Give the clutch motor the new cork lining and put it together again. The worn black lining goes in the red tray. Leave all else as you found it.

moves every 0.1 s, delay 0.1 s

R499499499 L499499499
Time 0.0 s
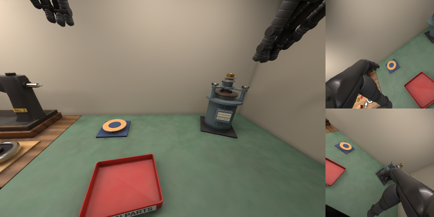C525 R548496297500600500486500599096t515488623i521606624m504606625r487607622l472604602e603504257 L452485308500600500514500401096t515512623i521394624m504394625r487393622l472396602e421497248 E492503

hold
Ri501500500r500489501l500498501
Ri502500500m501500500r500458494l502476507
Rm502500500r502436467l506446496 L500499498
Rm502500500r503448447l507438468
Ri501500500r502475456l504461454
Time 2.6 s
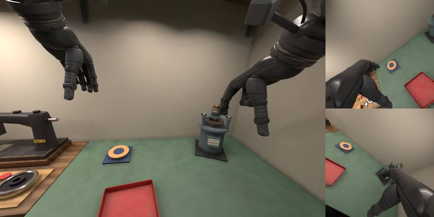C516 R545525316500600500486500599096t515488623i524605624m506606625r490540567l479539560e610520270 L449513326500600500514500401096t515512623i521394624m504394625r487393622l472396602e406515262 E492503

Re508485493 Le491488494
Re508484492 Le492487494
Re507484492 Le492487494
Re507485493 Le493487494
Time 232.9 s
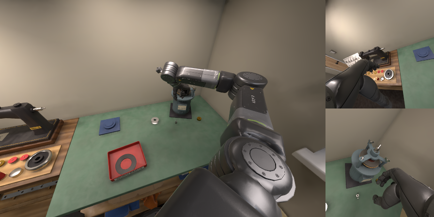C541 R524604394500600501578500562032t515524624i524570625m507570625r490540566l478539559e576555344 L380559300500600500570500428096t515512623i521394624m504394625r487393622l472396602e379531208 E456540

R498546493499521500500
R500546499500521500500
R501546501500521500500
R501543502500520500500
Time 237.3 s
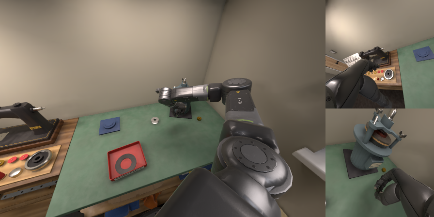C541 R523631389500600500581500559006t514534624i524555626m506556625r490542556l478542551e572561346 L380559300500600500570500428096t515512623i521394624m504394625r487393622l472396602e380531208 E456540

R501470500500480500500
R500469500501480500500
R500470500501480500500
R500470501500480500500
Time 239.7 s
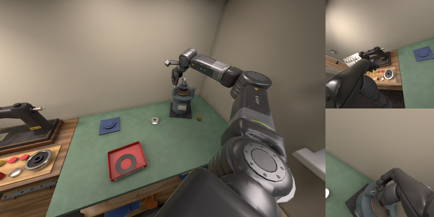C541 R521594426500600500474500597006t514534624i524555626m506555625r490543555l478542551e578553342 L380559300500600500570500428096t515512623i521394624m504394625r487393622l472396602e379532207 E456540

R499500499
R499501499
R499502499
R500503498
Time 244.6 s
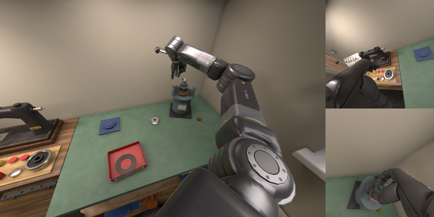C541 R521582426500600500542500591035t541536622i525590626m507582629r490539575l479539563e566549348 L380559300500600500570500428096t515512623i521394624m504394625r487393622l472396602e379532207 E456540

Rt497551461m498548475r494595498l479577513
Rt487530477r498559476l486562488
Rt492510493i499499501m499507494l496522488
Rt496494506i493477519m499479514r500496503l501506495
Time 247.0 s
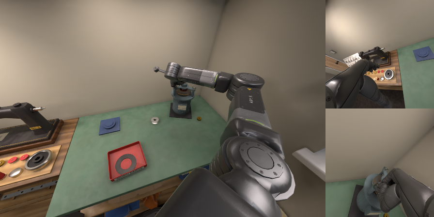C541 R520599421501597523543479588000t521544580i517547624m506544575r490540566l478538559e575555344 L380559300500600500570500428096t515512623i521394624m504394625r487393622l472396602e379532208 E456540

R494498509
R496498510
R498498511i499503501
R501499510
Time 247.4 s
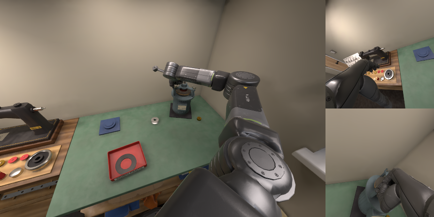C541 R518599425501598522543480588000t521544580i518544623m506544575r490540566l478538559e572555346 L380559300500600500570500428096t515512623i521394624m504394625r487393622l472396602e379532208 E456540

R503499508i499504501
R505499506
R507498503
R509498500i499505502
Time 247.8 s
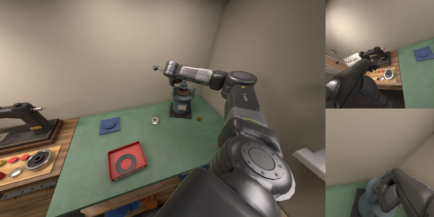C541 R518600428501598522543480588000t521543580i518544623m506544575r490540566l478538559e571555347 L380559300500600500570500428096t515512623i521394624m504394625r487393622l472396602e380532208 E456540

R510498498
R510498495i499506502
R511498492i499507502
R509499489i499506502
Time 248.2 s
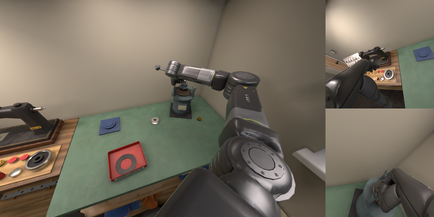C541 R522600428501597522543479588000t521544580i517547624m506544575r490540566l478538559e573555345 L380559300500600500570500428096t515512623i521394624m504394625r487393622l472396602e380532207 E456540

R508499488
R505498487
R502498487
R499498489i499500500
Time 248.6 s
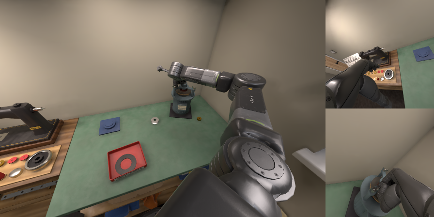C541 R524600425501597522543479588000t521544580i516554626m506544575r490540566l478538559e577555343 L380559300500600500570500428096t515512623i521394624m504394625r487393622l472396602e379532207 E456540

R496499490i500499500
R494499492i500497499
R493498494i501495499
R492498497i501494498
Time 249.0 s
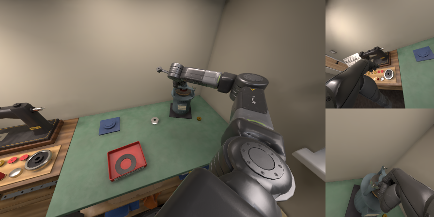C541 R523600422501597522543479588000t521544580i516556627m506544575r490540566l478538559e577555343 L380559300500600500570500428096t515512623i521394624m504394625r487393622l472396602e379532207 E456540

R490498500i501493498
R489498503
R488498505i501493498
R487498508i501494498
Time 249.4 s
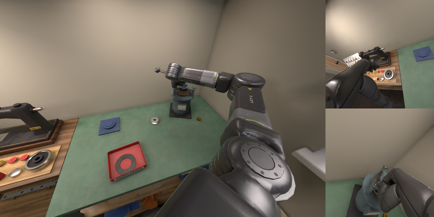C541 R521600422502598522544480588000t521544580i517551625m506544575r490540566l478538559e575555344 L380559300500600500570500428096t515512623i521394624m504394625r487393622l472396602e379532208 E456540

R487498512i501494498
R489498514
R495499512
R501499509i500501501
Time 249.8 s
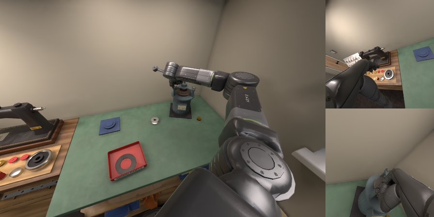C541 R518600425501598522543480588000t521544580i518542622m506544575r490540566l478538559e571555346 L380559300500600500570500428096t515512623i521394624m504394625r487393622l472396602e379532208 E456540

R505499507
R507499505i500502501
R508498503i499502501
R509498500i499503501
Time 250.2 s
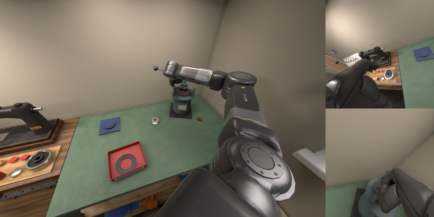C541 R519600428501598522543480588000t521543581i518542622m506544575r490540566l478538559e571555347 L380559300500600500570500428096t515512623i521394624m504394625r487393622l472396602e380532208 E456540

R509499497i499504502
R510499494i499504502
R511499491i499505502
R511499489i499505502
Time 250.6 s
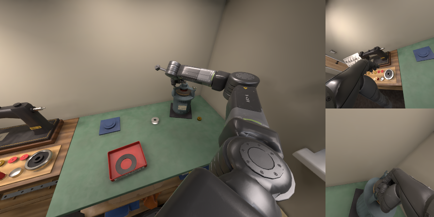C541 R521600428501597523543479588000t521544580i518546624m506544575r490540566l478538559e573555345 L380559300500600500570500428096t515512623i521394624m504394625r487393622l472396602e380532207 E456540

R509499487i499503501
R505499486
R502499487i500499500
R498498489i500498500
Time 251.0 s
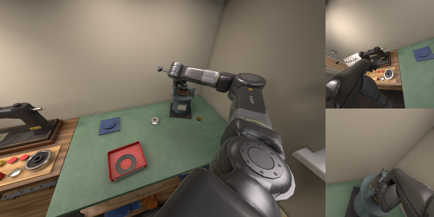C541 R524600425501597523543479588000t521544580i516553626m506544575r490540566l478538559e577555343 L380559300500600500570500428096t515512623i521394624m504394625r487393622l472396602e379532207 E456540

R496498491
R494498492
R493498494i500496499
R491498497i501495498
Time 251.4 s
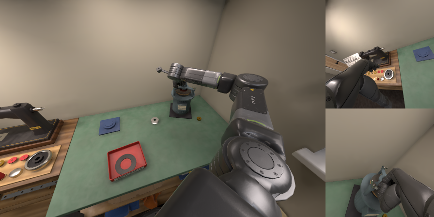C541 R523600421501597522543479588000t521544580i516552626m506544575r490540566l478538559e578555343 L380559300500600500570500428096t515512623i521394624m504394625r487393622l472396602e379532207 E456540

R490498500i501494498
R490498503
R490498506i501496499
R488498509i500496499
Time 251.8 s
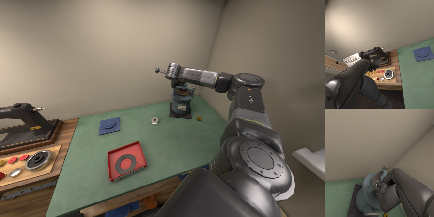C541 R521600422501598522544480588000t521544580i517548624m506544575r490540566l478538559e575555344 L380559300500600500570500428096t515512623i521394624m504394625r487393622l472396602e379532208 E456540

R488498511i500497499
R494499512i500501501
R498499511i499503501
R502499509i499502501
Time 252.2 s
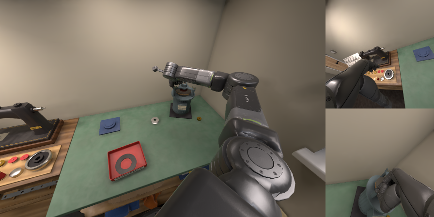C541 R518600425501598522543480588000t521544580i518543623m506544575r490540566l478538559e572555346 L380559300500600500570500428096t515512623i521394624m504394625r487393622l472396602e380532208 E456540

R505498506
R507498504i499503501
R508498502i499505502
R509499500i499506502
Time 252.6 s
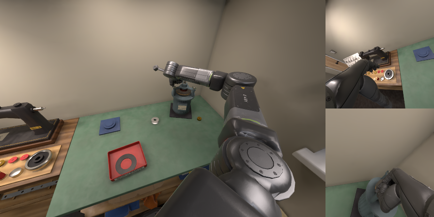C541 R519600429501597522543480588000t521544580i518542622m506544575r490540566l478538559e571556346 L380559300500600500570500428096t515512623i521394624m504394625r487393622l472396602e380532208 E456540

R510499497i498507502
R511499494i499506502
R511499492
R509499491i499506502
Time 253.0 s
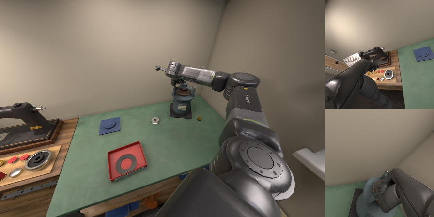C541 R522600428501597522543479588000t521544580i517547624m506544575r490540566l478538559e573556345 L380559300500600500570500428096t515512623i521394624m504394625r487393622l472396602e380531207 E456540

Ri499503501
hold
R500498498
hold
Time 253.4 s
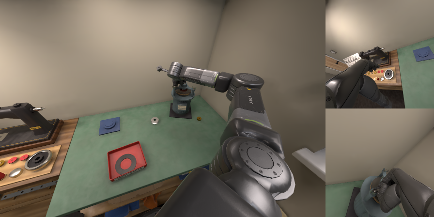C541 R524600427501597522543479588000t521544580i516553626m506544575r490540566l478538559e575556344 L380559300500600500570500428096t515512623i521394624m504394625r487393622l472396602e379532207 E456540

R500498497
R501498494i500498499
R502498490i500497499
R502498488i501494498
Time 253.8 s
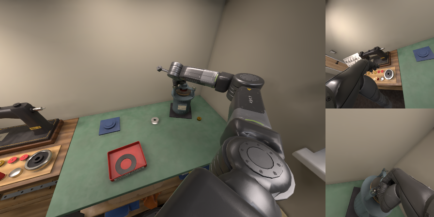C541 R524600426501597522543479588000t521544580i516554626m506544575r490540566l478538559e576556344 L380559300500600500570500428096t515512623i521394624m504394625r487393622l472396602e379532207 E456540

R500498488
R497498489i501493498
R495499491
R493499494i501493498
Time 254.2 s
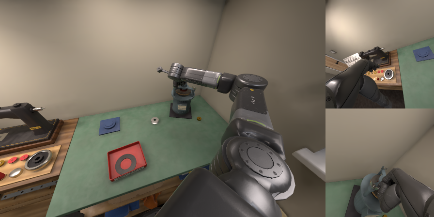C541 R524600422501597522543479588000t521544580i517552626m506544575r490540566l478538559e577556343 L380559300500600500570500428096t515512623i521394624m504394625r487393622l472396602e379532207 E456540

R491499497i501494498
R490498500i501494498
R490498502e492497505
R491498505e491496505
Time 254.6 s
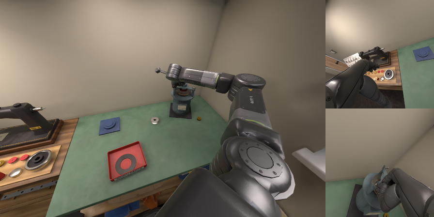C541 R521600421501597522543479588000t521544580i517547624m506544575r490540566l478538559e576556344 L380559300500600500570500428096t515512623i521394624m504394625r487393622l472396602e379532207 E456540

R491498507
R492498509
R494498510
R497498509i500501500
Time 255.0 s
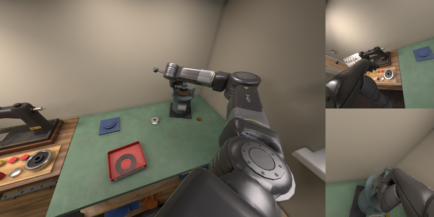C541 R518600424501598522543480588000t521544580i518543623m506544575r490540566l478538559e572555346 L380559300500600500570500428096t515512623i521394624m504394625r487393622l472396602e379532208 E456540

R500498508i500502501
R502499507i499503501
R503499506i499503501
R503499504
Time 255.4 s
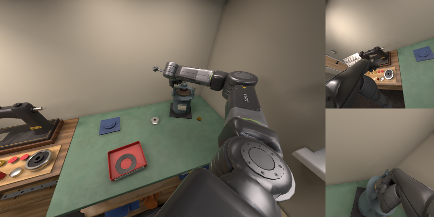C541 R518600427501598522543480588000t521543581i518541622m506544575r490540566l478538559e571555347 L380559300500600500570500428096t515512623i521394624m504394625r487393622l472396602e380532208 E456540

R503498504i499505502
Ri499506502
Ri498507503
Ri498508503
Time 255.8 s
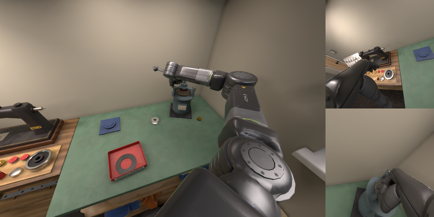C541 R518600428501598522543480588000t521543581i518541622m506544575r490540566l478538559e571555347 L380559300500600500570500428096t515512623i521394624m504394625r487393622l472396602e380532208 E456540

Ri498509503
Ri498511504
Ri498512504
Ri498511504
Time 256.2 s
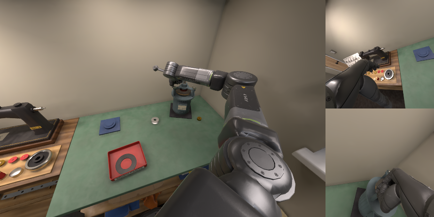C541 R518600428501598522543480588000t521543581i518542622m506544575r490540566l478538559e571555347 L380559300500600500570500428096t515512623i521394624m504394625r487393622l472396602e380532208 E456540

R502499497i497513504
R499499488i497514504
R498495485i497516504
R500486490i497513503
